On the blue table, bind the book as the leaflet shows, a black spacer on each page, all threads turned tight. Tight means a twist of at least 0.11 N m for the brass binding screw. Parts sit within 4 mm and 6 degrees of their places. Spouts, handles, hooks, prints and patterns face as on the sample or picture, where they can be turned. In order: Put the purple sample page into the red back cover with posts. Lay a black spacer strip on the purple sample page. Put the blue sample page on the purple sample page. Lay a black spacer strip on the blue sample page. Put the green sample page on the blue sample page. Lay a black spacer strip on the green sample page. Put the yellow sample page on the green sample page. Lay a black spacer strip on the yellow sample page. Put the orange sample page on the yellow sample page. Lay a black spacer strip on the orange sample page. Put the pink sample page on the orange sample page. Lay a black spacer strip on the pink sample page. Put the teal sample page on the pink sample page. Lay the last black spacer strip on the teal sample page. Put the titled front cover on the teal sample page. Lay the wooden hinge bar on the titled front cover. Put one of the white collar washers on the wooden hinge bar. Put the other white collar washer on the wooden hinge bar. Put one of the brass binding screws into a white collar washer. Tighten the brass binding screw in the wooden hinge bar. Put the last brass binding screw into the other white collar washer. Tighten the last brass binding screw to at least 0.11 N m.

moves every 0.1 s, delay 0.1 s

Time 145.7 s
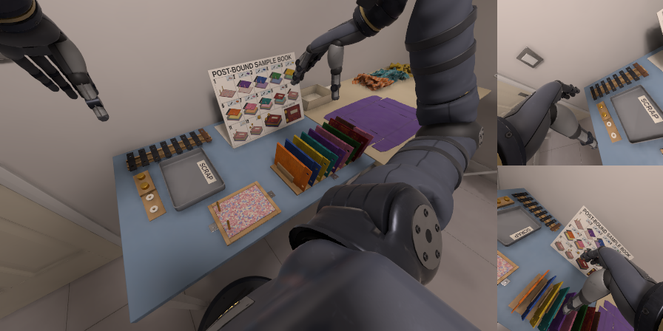C547 R541544357500600500434500575096t515488623i521606624m504606625r487607622l472604602e606556322 L430536323500600500566500425096t515512623i521394624m504394625r487393622l472396602e400509241 E459548

hold
R500499500 L500499500
R500495500e500496500 L500495500e500496500
R500490500e500491500 L500491500e500491500
R500486499e500486499 L500486499e500486500
R500483499e500483499 L500483499e500482500
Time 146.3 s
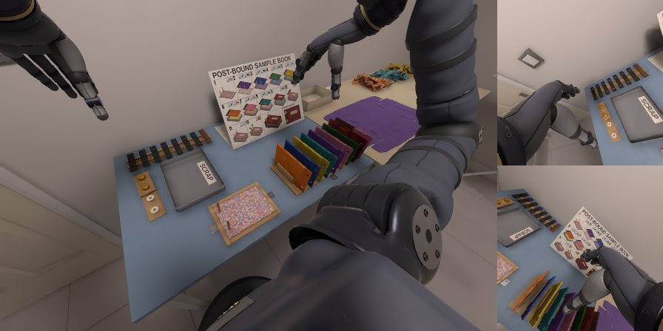C547 R541543357500600500434500575096t515488623i521606624m504606625r487607622l472604602e606555322 L430536323500600500566500425096t515512623i521394624m504394625r487393622l472396602e400508241 E459548

R500479500e500479500 L500479499e500479500
R500475500e499477502 L500475500e501478500
R500475500e498477503 L500474500e501478500
R499476499e499478502 L500476500e501478500
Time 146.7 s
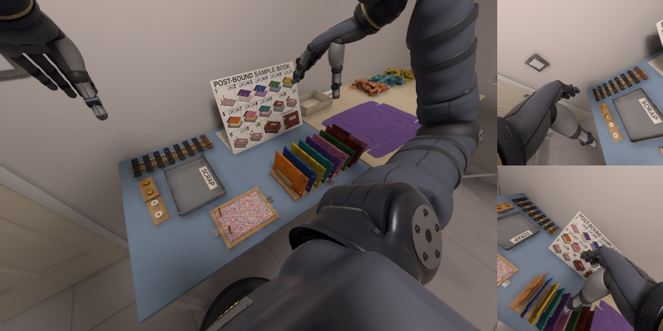C547 R541543357500600500434500575096t515488623i521606624m504606625r487607622l472604602e605555322 L430535323500600500566500425096t515512623i521394624m504394625r487393622l472396602e400508241 E459548

R500478500e500479500 L500479500e500479500
R500480500e500479500 L500480500e500479500
R500480500e500480500 L500479500e500479500
R500480499e501480499 L500480499e500479500
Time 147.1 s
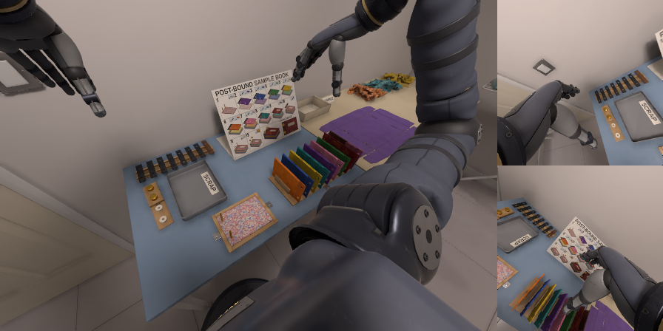C547 R541542357500600500434500575096t515488623i521606624m504606625r487607622l472604602e605555323 L430534323500600500566500425096t515512623i521394624m504394625r487393622l472396602e400508241 E459548

R500479499e500479499 L500479499e500480500
R500480500e500480500 L500480500e500480500
R500481500e500480500 L500481500e500480500
R500481500e501481499 L500481500e499480500
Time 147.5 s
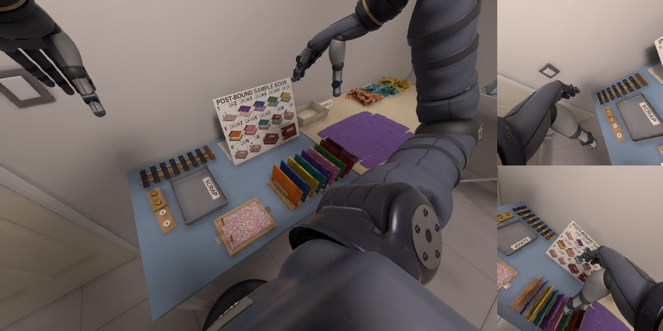C547 R541542357500600500434500575096t515488623i521606624m504606625r487607622l472604602e605555323 L430534323500600500566500425096t515512623i521394624m504394625r487393622l472396602e400508241 E459548

R500479500e500479500 L500479500e499479500
R500477500e500478500 L500478500e500478500
R500477499e500478500 L500477499e500478500
R500478499e500478500 L500477499e500478500
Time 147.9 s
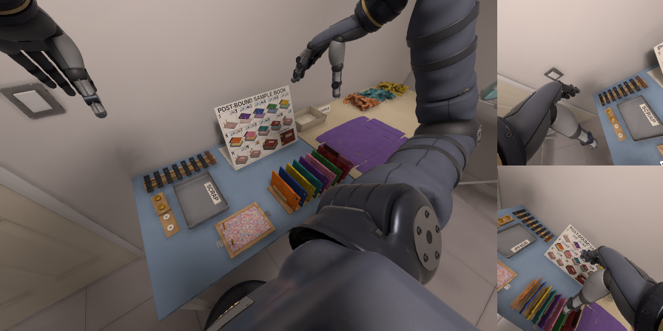C547 R541542357500600500434500575096t515488623i521606624m504606625r487607622l472604602e605555323 L430534323500600500566500425096t515512623i521394624m504394625r487393622l472396602e400508241 E459548

R500478500e500478500 L500478500e500478500
R500478500e500478500 L499479500e500478500
R499479500e500478500 L500479500e500478500
R499478500e500478500 L500478500e500478500
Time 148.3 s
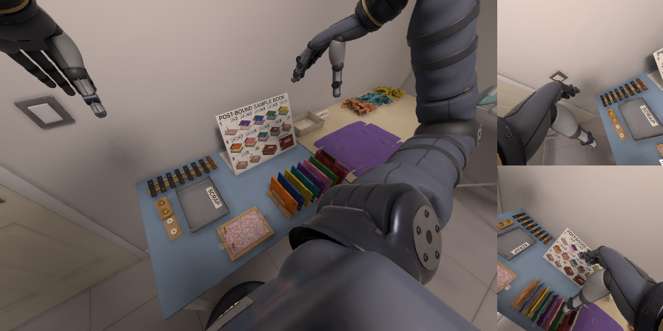C547 R541542357500600500434500575096t515488623i521606624m504606625r487607622l472604602e605555323 L430534323500600500566500425096t515512623i521394624m504394625r487393622l472396602e400508241 E459548

R500478500e500478500 L500478500e500478500
R500478499e500478500 L500477499e500478500
R500478499e500479500 L500478499e500478500
R500478500e500478499 L500479500e500479500
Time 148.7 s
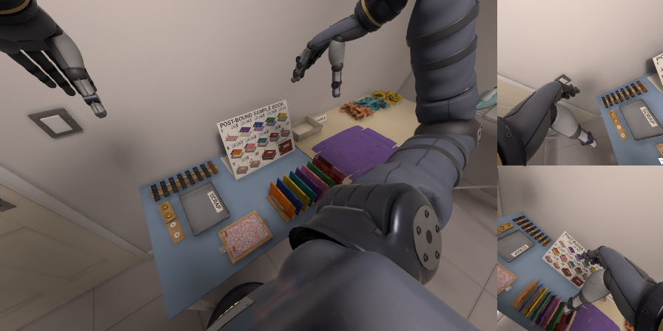C547 R541542357500600500434500575096t515488623i521606624m504606625r487607622l472604602e605555323 L430534323500600500566500425096t515512623i521394624m504394625r487393622l472396602e400508241 E459548

R500480500e501479499 L500480500e500479500
R500483500e501481498 L500482500e499480500
R500486500e502484497 L500486500e498482500
R500490500e502489498 L499491500e498488500
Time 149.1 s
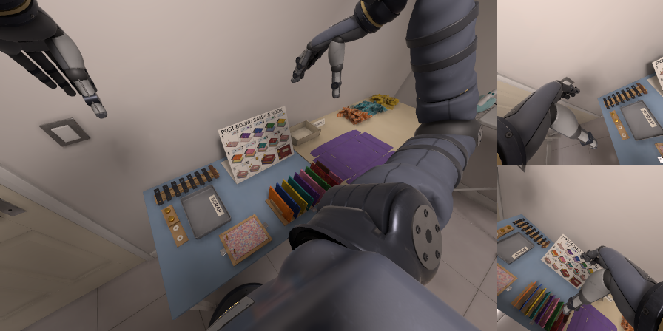C547 R541543357500600500434500575096t515488623i521606624m504606625r487607622l472604602e605555322 L430535323500600500566500425096t515512623i521394624m504394625r487393622l472396602e400508241 E459548

R500495500e501494499 L499495499
R500498500
L500499500
hold
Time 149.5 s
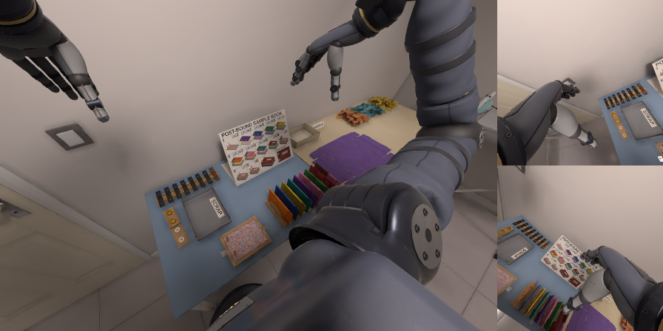C547 R541544357500600500434500575096t515488623i521606624m504606625r487607622l472604602e606556322 L430536323500600500566500425096t515512623i521394624m504394625r487393622l472396602e399509241 E459548

hold
hold
B500500497
B500500488
B500500475
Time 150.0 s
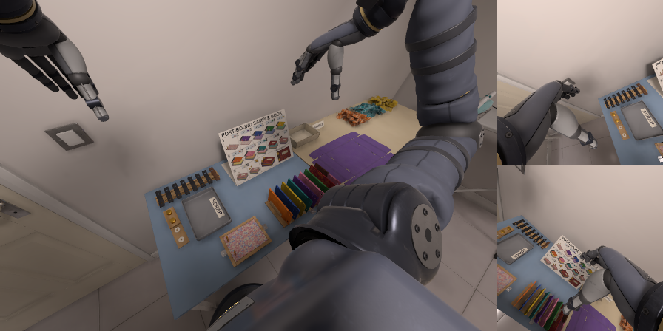C547 R541544357500600500434500575096t515488623i521606624m504606625r487607622l472604602e606556322 L430536323500600500566500425096t515512623i521394624m504394625r487393622l472396602e400509241 E459548

L502499501 B500500462
R503500500 B500500452
B500500443
B500500435
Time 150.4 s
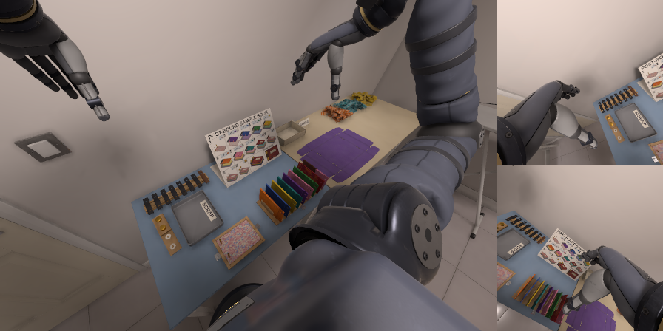C547 R541544357500600500434500575096t515488623i521606624m504606625r487607622l472604602e606556322 L430536323500600500566500425096t515512623i521394624m504394625r487393622l472396602e400509241 E459548

R501499499 B500500429
L500500499 B500500425
L501500500 B500500422
B500500421
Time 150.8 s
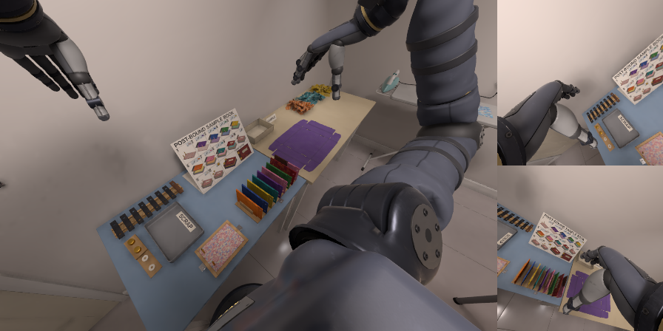C547 R542544357500600500434500575096t515488623i521606624m504606625r487607622l472604602e606556321 L430536323500600500566500425096t515512623i521394624m504394625r487393622l472396602e400509241 E459548

B500500423
B500500427
B500500433
B500500440
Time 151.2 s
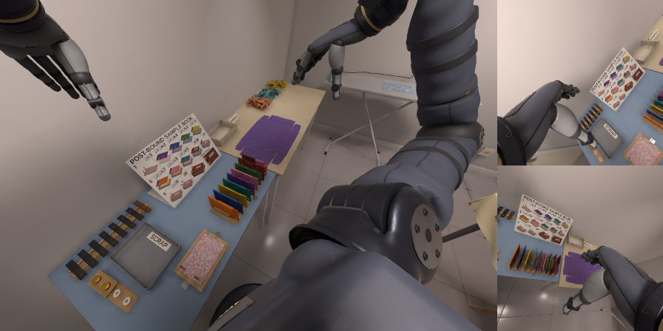C547 R542544357500600500434500575096t515488623i521606624m504606625r487607622l472604602e606556321 L431536323500600500566500425096t515512623i521394624m504394625r487393622l472396602e400509241 E459548

L498499498 B500500449
B500500459
B500500470
R498500499 B500500482
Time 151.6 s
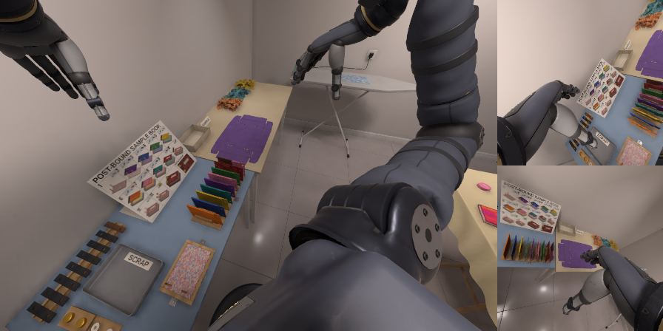C547 R542544357500600500434500575096t515488623i521606624m504606625r487607622l472604602e607556321 L430536323500600500566500425096t515512623i521394624m504394625r487393622l472396602e400509242 E459548

L498500499
R497499500 B500500499
B500500499
B500500497
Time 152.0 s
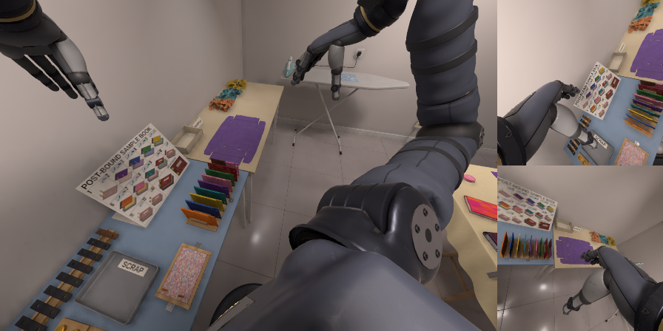C547 R541544357500600500434500575096t515488623i521606624m504606625r487607622l472604602e606556322 L430536323500600500566500425096t515512623i521394624m504394625r487393622l472396602e400509241 E459548

B500500494
B500500492
B500500491
L500500499 B500500490
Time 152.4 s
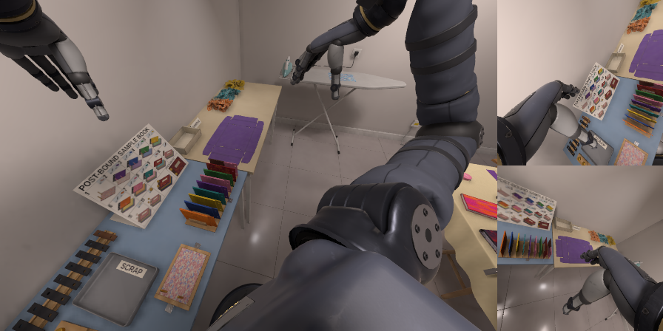C547 R541544357500600500434500575096t515488623i521606624m504606625r487607622l472604602e606555322 L430536323500600500566500425096t515512623i521394624m504394625r487393622l472396602e400509241 E459548

B500500489
B500500487
B500500486
B500500486
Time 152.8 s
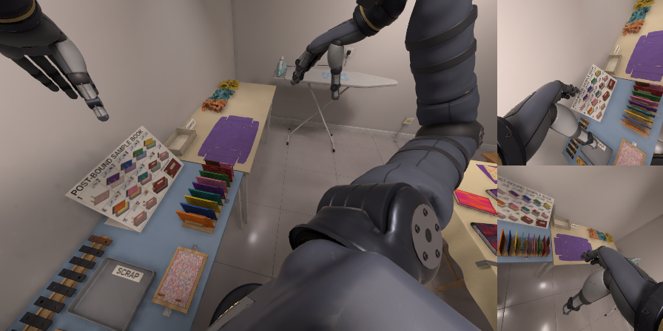C547 R541544357500600500434500575096t515488623i521606624m504606625r487607622l472604602e606555322 L430536323500600500566500425096t515512623i521394624m504394625r487393622l472396602e400509241 E459548

B500500485
B500500484
B500500483
B500500483
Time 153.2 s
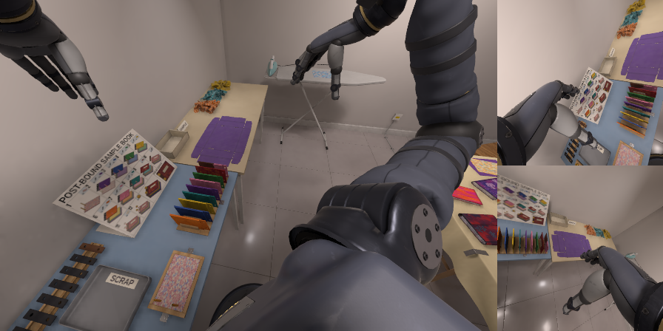C547 R541544357500600500434500575096t515488623i521606624m504606625r487607622l472604602e606555321 L430536323500600500566500425096t515512623i521394624m504394625r487393622l472396602e400509242 E459548

B500500482
B500500482
B500500482
B500500483
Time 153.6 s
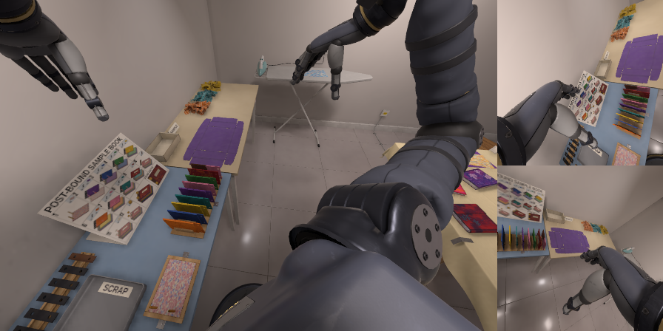C547 R541544357500600500434500575096t515488623i521606624m504606625r487607622l472604602e606555322 L430536323500600500566500425096t515512623i521394624m504394625r487393622l472396602e400509241 E459548

B500500483
B500500483
B500500483
B500500483
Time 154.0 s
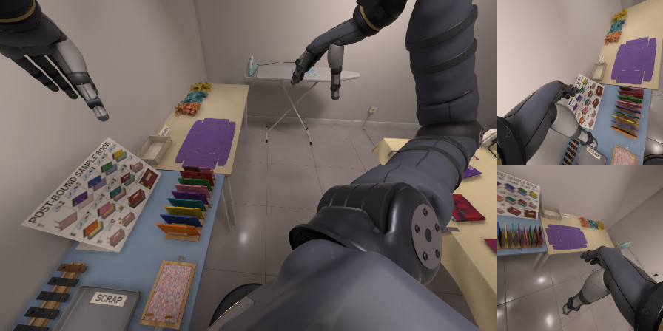C547 R541544357500600500434500575096t515488623i521606624m504606625r487607622l472604602e606555322 L430536323500600500566500425096t515512623i521394624m504394625r487393622l472396602e400509241 E459548

B500500484
B500500485
B500500486
B500500487
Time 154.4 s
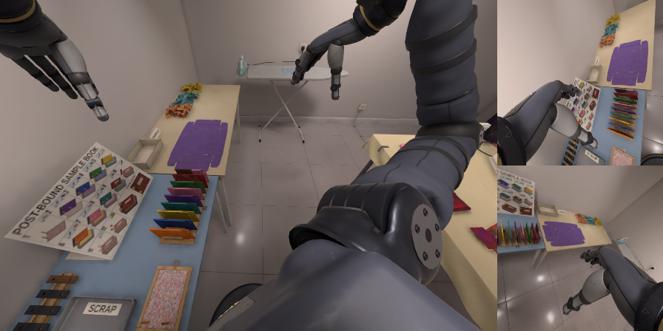C547 R541544357500600500434500575096t515488623i521606624m504606625r487607622l472604602e606555321 L430536323500600500566500425096t515512623i521394624m504394625r487393622l472396602e400509242 E459548

B500500489
B500500490
B500500491
B500500492
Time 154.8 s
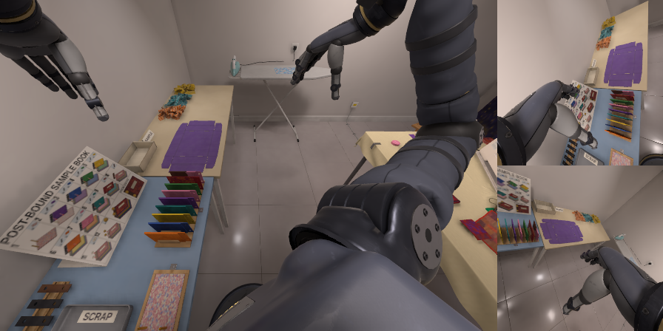C547 R541544357500600500434500575096t515488623i521606624m504606625r487607622l472604602e606555322 L430536323500600500566500425096t515512623i521394624m504394625r487393622l472396602e400509241 E459548

B500500494
B500500495
hold
B500500498
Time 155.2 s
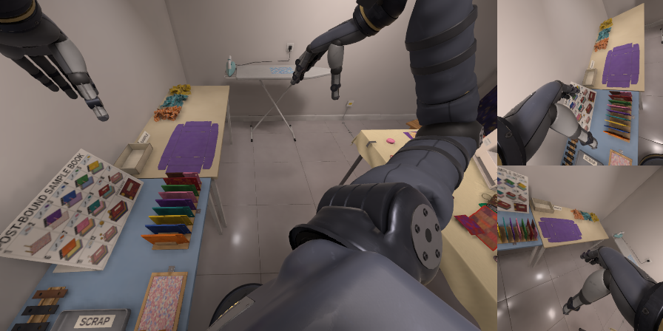C547 R541544357500600500434500575096t515488623i521606624m504606625r487607622l472604602e606555322 L430536323500600500566500425096t515512623i521394624m504394625r487393622l472396602e400509241 E459548

hold
hold
hold
hold
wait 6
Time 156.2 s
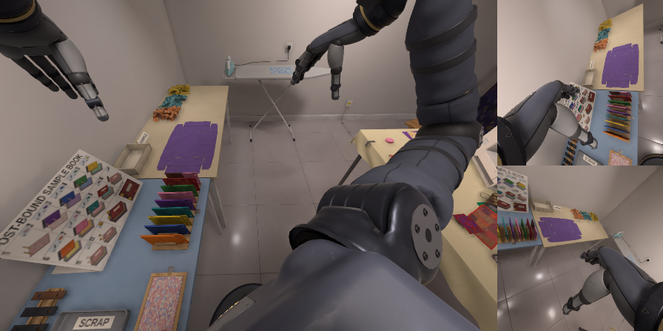C547 R541544357500600500434500575096t515488623i521606624m504606625r487607622l472604602e606555322 L430536323500600500566500425096t515512623i521394624m504394625r487393622l472396602e400509241 E459548

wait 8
B495500503
B482500509
B467500516
B459499520
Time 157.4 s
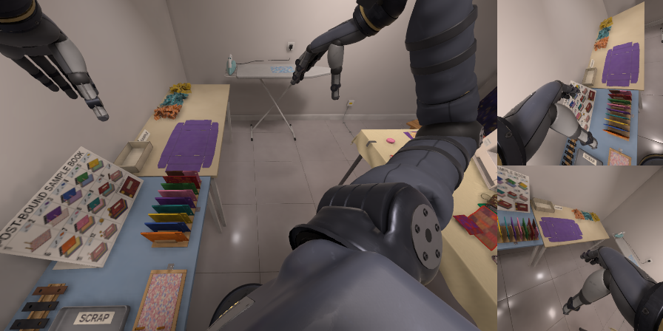C548 R541544357500600499434501575096t515488623i521606624m504606625r487607622l472604602e607555320 L430537323500600499566499425096t515512623i521394624m504394625r487393622l472396602e400508241 E459548

B462499519
B474500512
B490500502
B500500492
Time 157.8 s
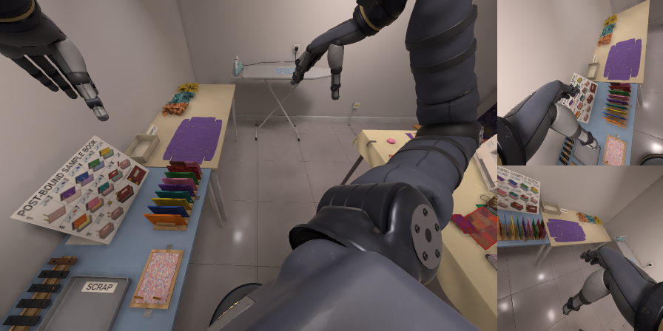C547 R541543358499600501434499575096t515488623i521606624m504606625r487607622l472604602e604556326 L430535323499600501566501425096t515512623i521394624m504394625r487393622l472396602e397509245 E459548

B502500480
B501500467
R506498494 L506497495 B500500455
B500500445
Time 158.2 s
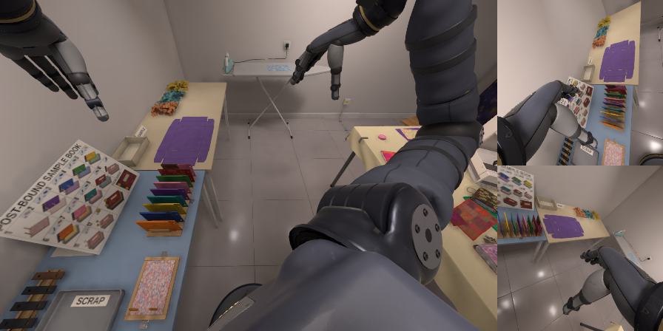C548 R541544357500600499434501575096t515488623i521606624m504606625r487607622l472604602e606555322 L430537323501600499566499425096t515512623i521394624m504394625r487393622l472396602e401509238 E459548

B499500438
B500500432
R497501504 L496502504 B500500427
L498501502 B500500423
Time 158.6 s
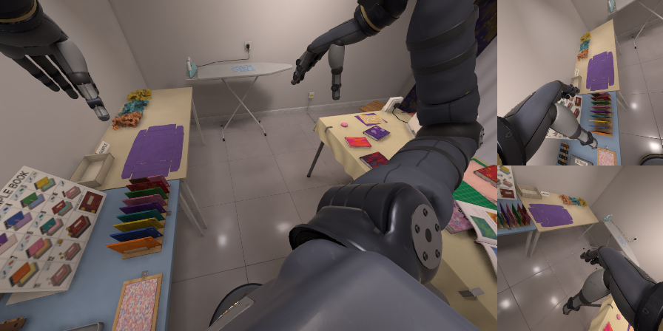C547 R541544357500600500434500575096t515488623i521606624m504606625r487607622l472604602e603556324 L430536323500600500566500425096t515512623i521394624m504394625r487393622l472396602e399509238 E459548

B500500421
B500500422
B500500424
B500500429
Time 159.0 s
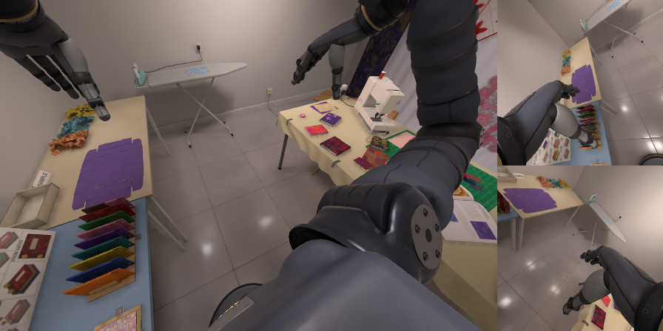C547 R542544357500600500434500575096t515488623i521606624m504606625r487607622l472604602e603556324 L431536323500600500566500425096t515512623i521394624m504394625r487393622l472396602e399509239 E459548

B500500435
B500500443
B500500451
R500500499 B500500462
